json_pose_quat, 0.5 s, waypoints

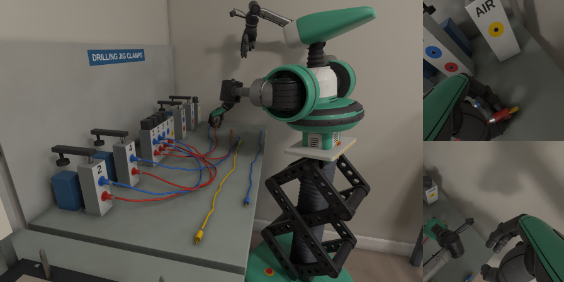R 479 -124 1278, -14 23 -96, 69 -67 -26, 25, tips 15 27 124, 24 67 125, 6 67 125, -10 40 66, -21 39 59. L 630 -64 866, 11 -9 -99, -80 -60 -3, 13, tips 15 -31 125, 25 -59 126, 6 -59 126, -10 -40 66, -21 -39 60. Base. Camera -357 1002 1310, 65 -67 -35, -72 -69 0
{"right": {"position": [0.479, -0.124, 1.278], "rotation": [0.135, -0.913, -0.383, 0.022], "gripper": 0.025, "thumb": [0.015, 0.027, 0.124], "index": [0.024, 0.067, 0.125], "middle": [0.006, 0.067, 0.125], "ring": [-0.010, 0.040, 0.066], "little": [-0.021, 0.039, 0.059]}, "left": {"position": [0.630, -0.064, 0.866], "rotation": [0.017, 0.893, -0.445, 0.069], "gripper": 0.013, "thumb": [0.015, -0.031, 0.125], "index": [0.025, -0.059, 0.126], "middle": [0.006, -0.059, 0.126], "ring": [-0.010, -0.040, 0.066], "little": [-0.021, -0.039, 0.060]}, "base": [0.000, 0.000, 0.000]}

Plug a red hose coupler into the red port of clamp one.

{"right": {"position": [0.480, -0.124, 1.278]}, "left": {"position": [0.629, -0.063, 0.884], "rotation": [0.018, 0.893, -0.444, 0.068], "gripper": 0.000, "thumb": [0.018, -0.059, 0.114], "index": [0.021, -0.044, 0.121], "middle": [0.005, -0.047, 0.120], "ring": [-0.010, -0.040, 0.063], "little": [-0.021, -0.039, 0.057]}}
